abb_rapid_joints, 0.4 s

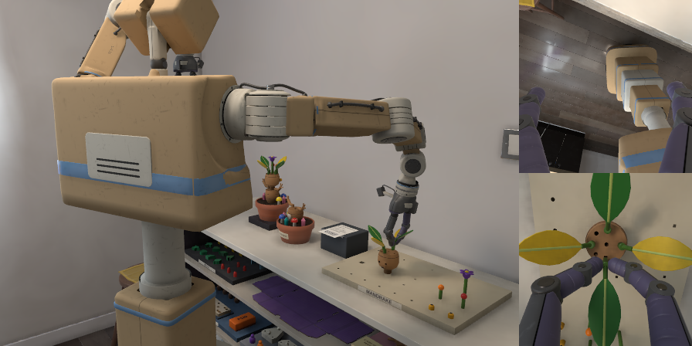R joints 88 45 -109 54 -66 19 124, 470 -442 123, 7 16 -98, 93 -37 0, 4, tips 0 -10 146, 0 10 146. L joints 152 4 -145 70 -83 70 -143, 403 244 505, 0 0 -100, 0 -100 0, 126, tips 0 75 146, 0 -74 147. Torso joints 589. Base. Camera -736 -706 565, 84 50 -20, 51 -86 -1
T_ROB_R: MoveAbsJ [87.6,44.6,-108.8,53.6,-65.6,18.8,124.5], vmax, fine, tool0;
T_ROB_R: g_MoveTo 3.5;
T_ROB_R: Set_thumb [0.0,-10.4,145.6];
T_ROB_R: Set_index [0.0,9.8,146.1];
T_ROB_L: MoveAbsJ [151.6,4.4,-144.9,70.1,-83.4,70.4,-142.9], vmax, fine, tool0;
T_ROB_L: g_MoveTo 126.1;
T_ROB_L: Set_thumb [0.0,74.5,146.0];
T_ROB_L: Set_index [0.0,-74.1,146.5];
Set_torso [588.5];
Set_base [0.0,0.0,0.0];

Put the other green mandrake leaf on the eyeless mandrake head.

T_ROB_R: MoveAbsJ [87.2,45.0,-108.3,54.9,-65.1,17.2,125.5], vmax, fine, tool0;
T_ROB_R: g_MoveTo 0.0;
T_ROB_R: Set_thumb [0.0,-5.0,143.5];
T_ROB_R: Set_index [0.0,0.7,142.2];
